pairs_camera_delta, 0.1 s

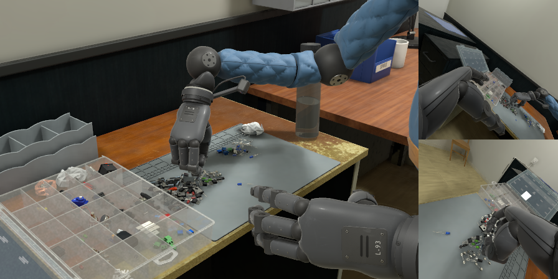R -23 63 977, 7 90 43, -38 42 -82, 2, tips 18 33 107, 25 60 109, 6 44 75, -13 40 67. L 116 70 549, -9 -11 99, 100 -5 8, 96, tips 17 13 122, 29 -106 123, 6 -107 125, -18 -107 121. Camera 1266, 1 -90 -43

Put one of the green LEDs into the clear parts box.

R: position x=-1 y=+0 z=+0 rotation rx=-0.1 ry=+0.0 rz=+0.0 thumb thumb_x=+0 thumb_y=+0 thumb_z=+0 index index_x=+0 index_y=+0 index_z=+0 middle middle_x=+0 middle_y=+0 middle_z=+0 ring ring_x=+0 ring_y=+0 ring_z=+1 | L: position x=+0 y=-1 z=+0 rotation rx=+0.0 ry=+0.0 rz=+0.1
